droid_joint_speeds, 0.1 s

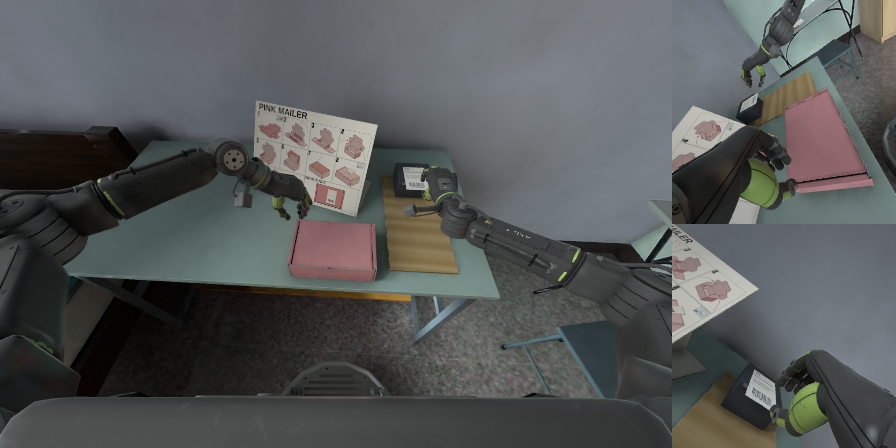R joints 49 51 -73 95 -18 -46 93, 628 -269 926, 61 -4 -79, 79 -5 61, 27, tips 15 26 124, 21 68 125, 4 69 125, -12 70 122, -27 72 109. L joints 74 43 -83 91 96 -54 -33, 503 111 942, 0 1 -100, -26 96 1, 20, tips 15 -29 124, 21 -64 125, 4 -64 125, -12 -65 122, -28 -67 109. Torso joints 473. Base. Head 0 53. Camera 99 0 1434, 60 0 -80, 0 -100 0

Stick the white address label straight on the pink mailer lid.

[0.00, 0.00, 0.00, 0.00, 0.00, 0.00, 0.00, 0.68, 0.000, 0.000, 0.000, 0.000, 0.000, 0.000, 0.000, 0.000, 0.000, 0.000, 0.000, 0.000, 0.000, 0.000, 0.000, 0.00, 0.00, 0.00, 0.00, 0.00, 0.00, 0.00, 0.79, 0.000, 0.000, 0.000, 0.000, 0.000, 0.000, 0.000, 0.000, 0.000, 0.000, 0.000, 0.000, 0.000, 0.000, 0.000, 0.000, 0.000, 0.000, 0.00, 0.00, 0.00]
